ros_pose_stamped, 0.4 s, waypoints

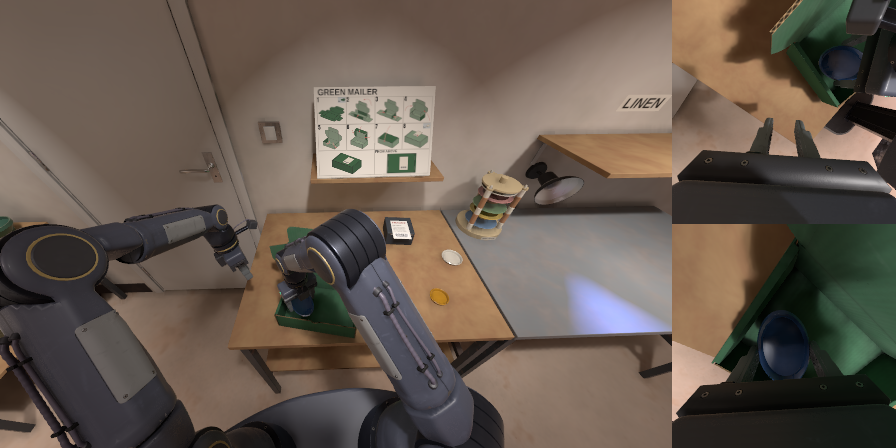R 446 54 69, -1 -1 -100, 45 -89 0, 69. L 515 217 168, -5 -17 -98, -88 -46 13, 30. Base. Camera 56 -10 767, 73 -10 -68, -13 -99 0
right_pose: {position: {x: 0.4463, y: 0.0544, z: 0.0689}, orientation: {x: 0.973, y: 0.233, z: -0.004, w: 0.002}}
right_gripper: {position: 0.0694}
left_pose: {position: {x: 0.5146, y: 0.2166, z: 0.1684}, orientation: {x: 0.855, y: -0.511, z: 0.021, w: 0.088}}
left_gripper: {position: 0.0304}
base: {forward: 0.0000, left: 0.0000, turn_left: 0.000}

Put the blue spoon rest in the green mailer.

right_pose: {position: {x: 0.4454, y: 0.0536, z: 0.0189}, orientation: {x: 0.973, y: 0.233, z: 0.001, w: 0.000}}
right_gripper: {position: 0.0844}
left_pose: {position: {x: 0.5145, y: 0.2165, z: 0.1686}, orientation: {x: 0.855, y: -0.511, z: 0.021, w: 0.087}}
